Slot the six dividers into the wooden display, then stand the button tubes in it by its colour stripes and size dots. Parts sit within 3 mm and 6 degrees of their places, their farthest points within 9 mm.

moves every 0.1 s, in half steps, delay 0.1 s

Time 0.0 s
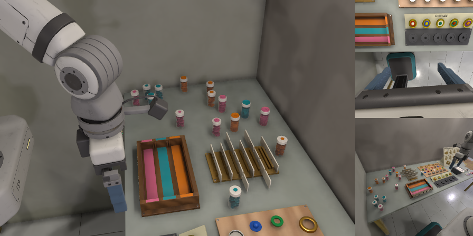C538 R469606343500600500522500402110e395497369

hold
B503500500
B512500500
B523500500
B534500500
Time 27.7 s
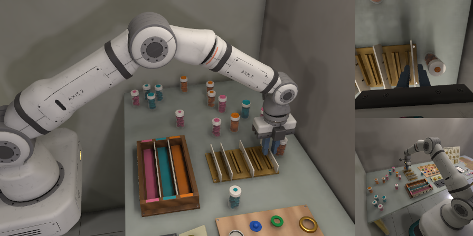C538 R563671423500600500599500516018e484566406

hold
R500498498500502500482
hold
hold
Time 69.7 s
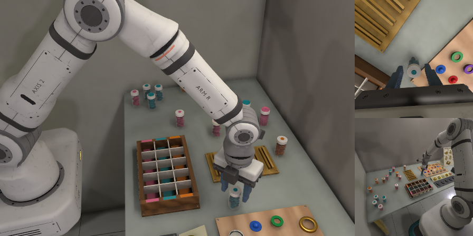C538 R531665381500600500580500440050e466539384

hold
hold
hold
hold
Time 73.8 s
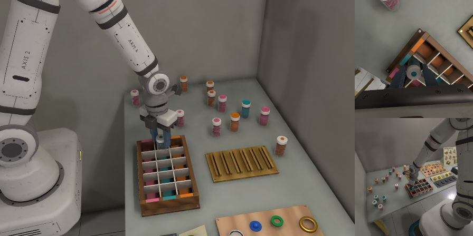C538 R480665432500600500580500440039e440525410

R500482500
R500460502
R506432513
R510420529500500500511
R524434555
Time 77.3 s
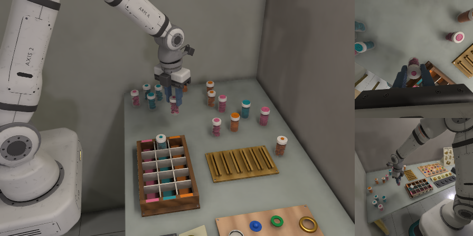C538 R489643459500600500580500440030e431522414

R439466416
R437480412
R437496412
R439512418
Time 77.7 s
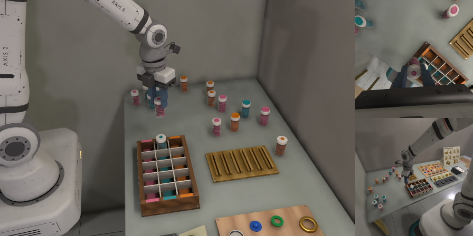C538 R478637444500600500580500440030e421516404

R455546440
R474578463
R490582485
R497560494
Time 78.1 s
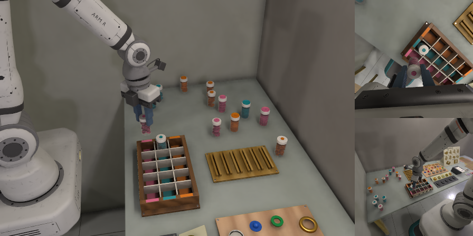C538 R469645432500600500580500440030e418515400

R498528498
R500510500
hold
hold
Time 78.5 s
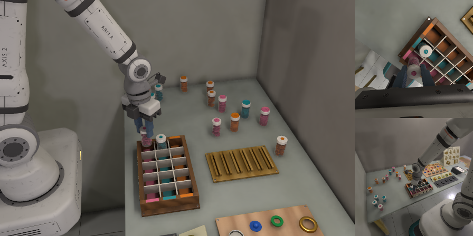C538 R469653431500600500580500440030e424517403

R500522500
R500544500
R500552502
R500542502
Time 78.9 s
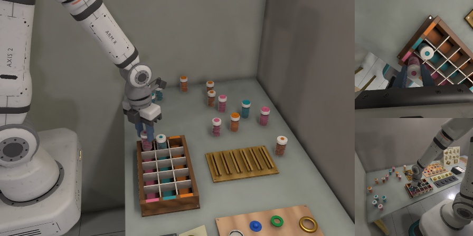C538 R469660431500600500580500440030e430520407

R500528500
R500518500
R500508500
R500504500500500500510
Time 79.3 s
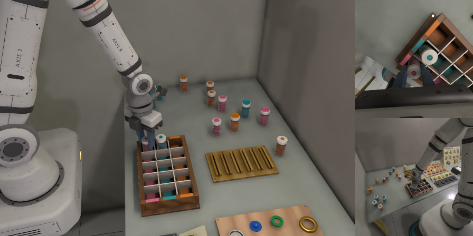C538 R469664431500600500580500440030e433522409

R500504500500500500509
hold
hold
hold
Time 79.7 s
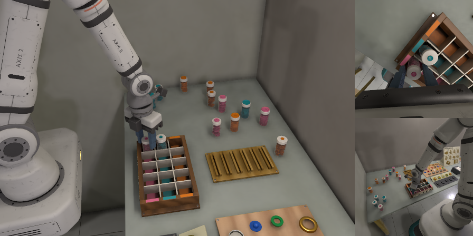C538 R469665431500600500580500440039e434522410

hold
R500480500
R500454500
R507422503
R519408507500500500511
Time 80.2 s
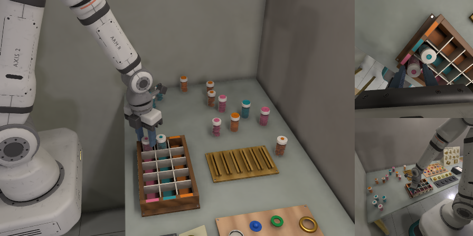C538 R469661431500600500580500440039e430520407

R551426519
R581460531
R603488540
R607498543
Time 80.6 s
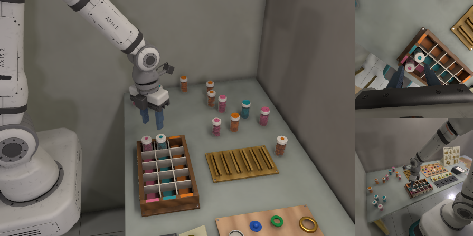C538 R478646435500600500580500440050e425517403

R607500541
R607502541
R609504543
R607508543
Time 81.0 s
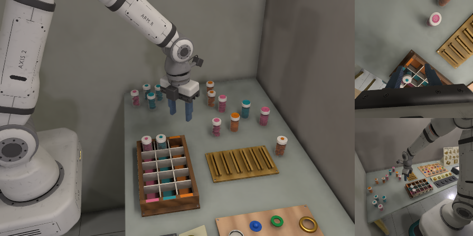C538 R499646443500600500580500440050e439524410

R605516541
R599524538
R573532528
R545534518
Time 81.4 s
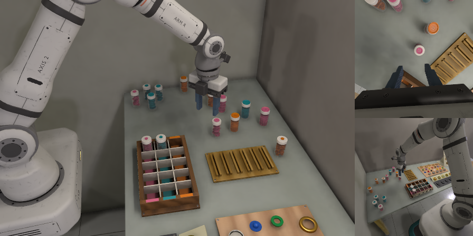C538 R520649452499600500580500440050e454535417

R517524508
hold
hold
hold
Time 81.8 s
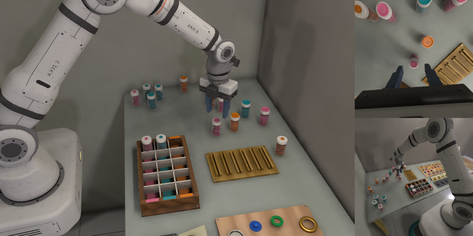C538 R526654454500600500580500440050e459540419

hold
R500520500
R500542498
R500558500
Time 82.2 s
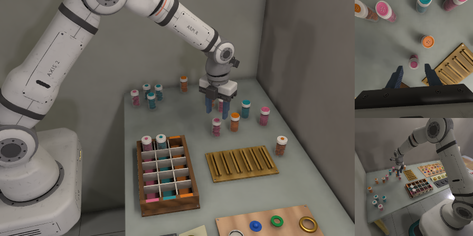C538 R526656454500600500580500440050e459541419

R500552500500500500476
R500536500
R500518500
R500506500
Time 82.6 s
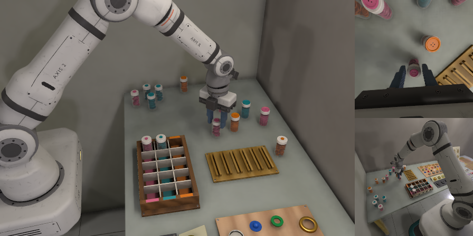C538 R526666454500600500580500440030e464546421

hold
hold
R500502500500500500495
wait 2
R498482498
R493458493
R477428479
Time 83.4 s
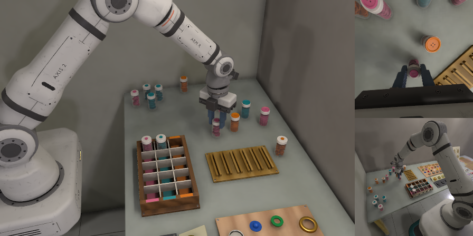C538 R526665454500600500580500440030e463545421

R456418464
R434432447
R420458435
R412482426
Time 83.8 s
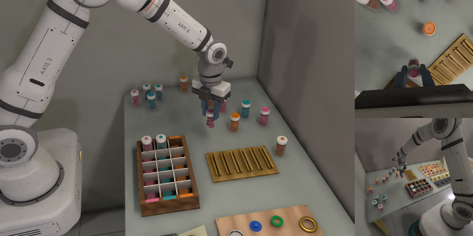C538 R516650446501600500580500440030e449531412

R410494424
R408500425
R408500425
R410502424
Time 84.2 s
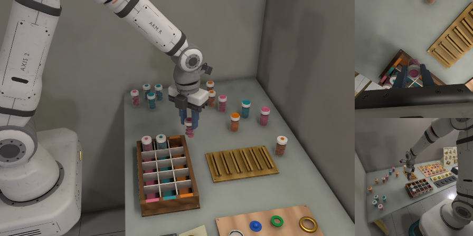C538 R501649432500600500580500440030e440524406

R410504424
R410506426
R413510428
R431516443
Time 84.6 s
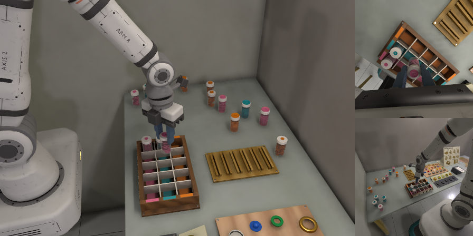C538 R483650417500600500580500440030e428518398

R454520462
R479514483
R493506493
hold
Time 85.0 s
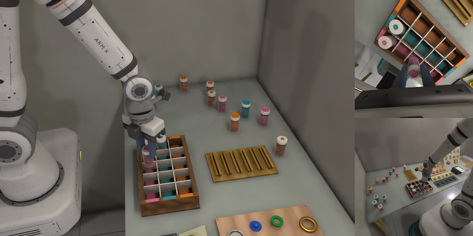C538 R472653409500600500580500440030e423516394

hold
hold
R500520500
R500542500
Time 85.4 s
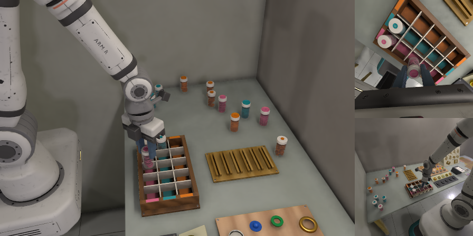C538 R472653408500600500580500440030e423516394

R500550500
R500542500
R500528500
R500518500
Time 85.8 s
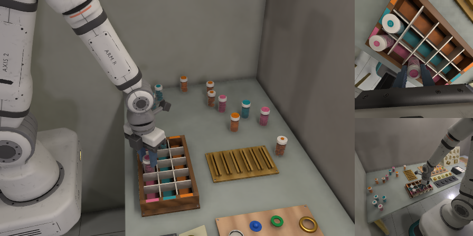C538 R472663408500600500580500440030e434520397

hold
R500502500500500500510
R500502500500500500509
hold
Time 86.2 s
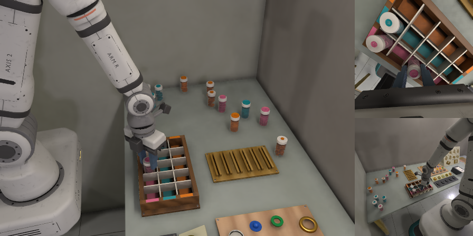C538 R472664408500600500580500440030e435520398

hold
hold
hold
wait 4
R502480502
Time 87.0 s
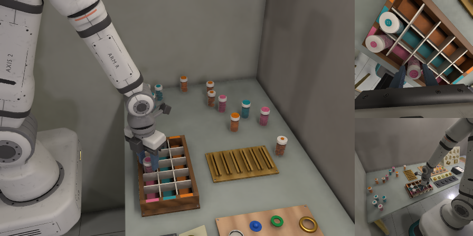C538 R472664408500600500580500440039e435520398

R505458503
R518432514
R534422525500500500511
R561440544
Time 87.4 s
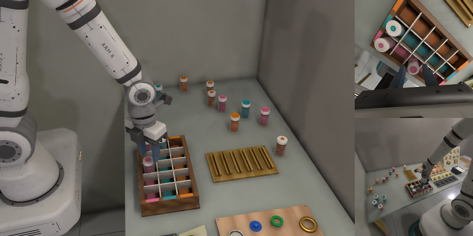C538 R476652411500600500580500440039e425517396

R577468555
R590492564
R592498565
R590498566
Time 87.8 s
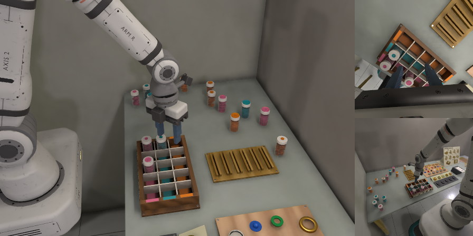C538 R492648423500600500580500440050e434520401

R590498566
R590500566
R592500565
R592500565
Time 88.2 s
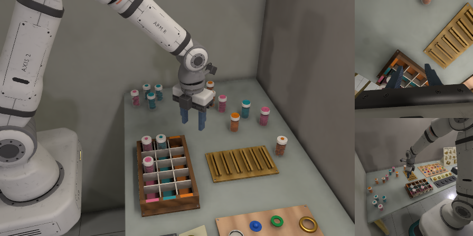C538 R508648435500600499580500440050e443525406

R590500566
R590500564
R590502564
R590508564
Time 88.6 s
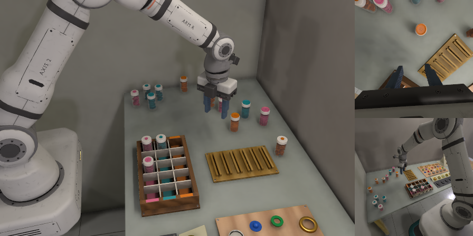C538 R528648449499600499580500440050e458538416

R584516562
R563526545
R538530527
R516522510502500498500
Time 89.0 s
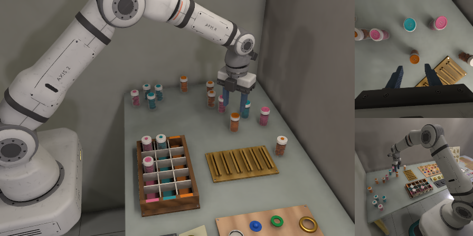C538 R541652459499600499580500440050e466549421

hold
hold
hold
hold
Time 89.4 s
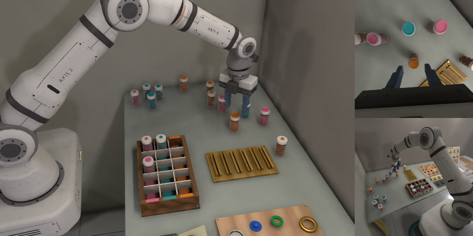C538 R542654459500600500580500440050e468551422

R500520500
R500542500
R498556500
R500552500500500500476
R498536498
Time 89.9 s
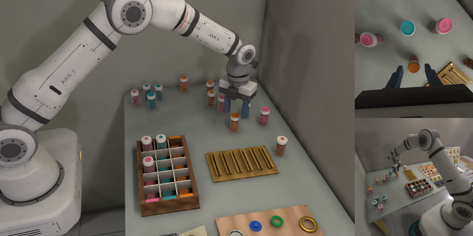C538 R542662459500600500580500440050e471555424

R500520498
R500506500
hold
hold
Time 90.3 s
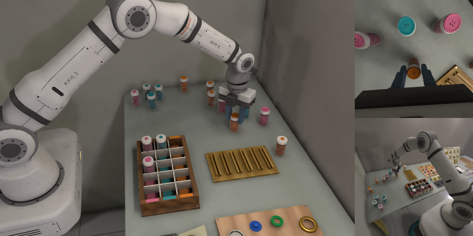C538 R542666459500600500580500440030e472557424

hold
R500500500500500500495
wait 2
R498478498
R495456493
R482428472
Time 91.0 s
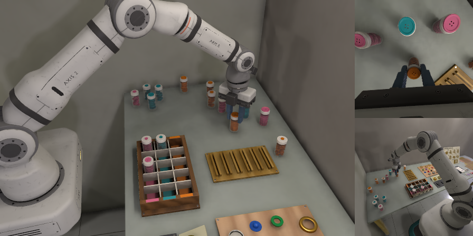C538 R542662459500600500580500440030e470554423

R468420450
R455432428
R443458411
R437484402
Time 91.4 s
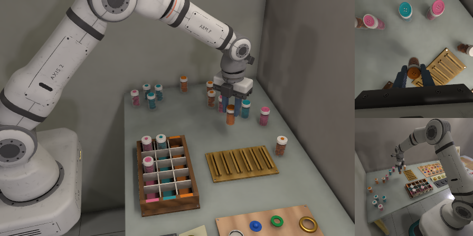C538 R534650446501600500580500440030e461540414

R437494400
R437500400
R437500400
R437500400
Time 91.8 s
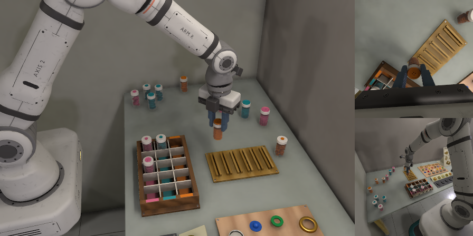C538 R523649428501600501580500440030e454533406

R437500400
R437502400
R435502400
R437506400
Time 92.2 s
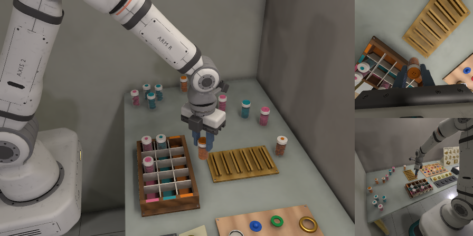C538 R510649408501600501580500440030e446525397

R439510404
R452516424
R466520448
R484514476
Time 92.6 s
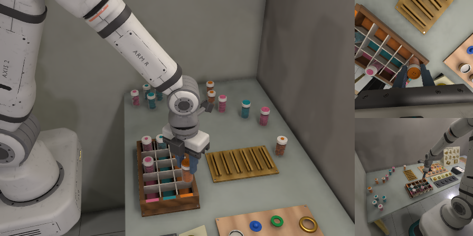C538 R499652390500600501580500440030e439521388

R495506491
hold
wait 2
R500522502
R500542502
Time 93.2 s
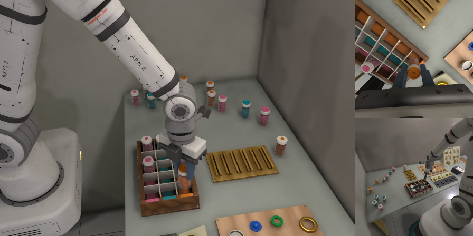C538 R498653389500600500580500440030e439521388

R500552500
R500542500
R498528500
R500516500
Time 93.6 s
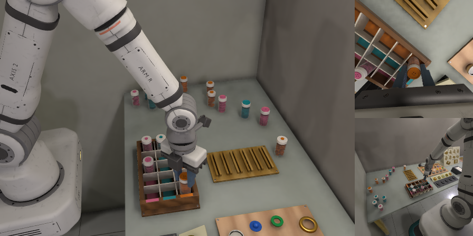C538 R498662389500600500580500440030e446525388

R500508500
R500504500500500500510
R500504500500500500509
hold
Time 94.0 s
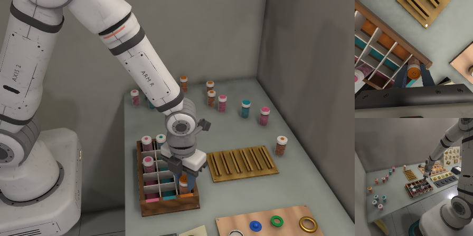C538 R498664389500600500580500440030e448526388

hold
hold
hold
R500478500
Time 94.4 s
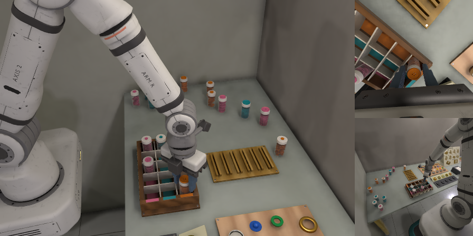C538 R498664389500600500580500440039e449526388

R502456502
R511426506
R526414514500500500511
R557428528
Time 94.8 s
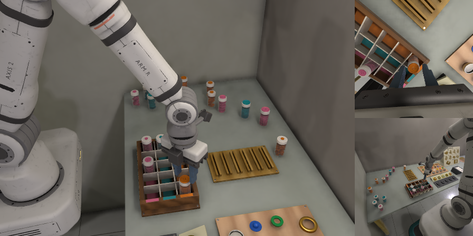C538 R499654390500600500580500440039e443523388

R581456541
R598484550
R603496552
R601500552
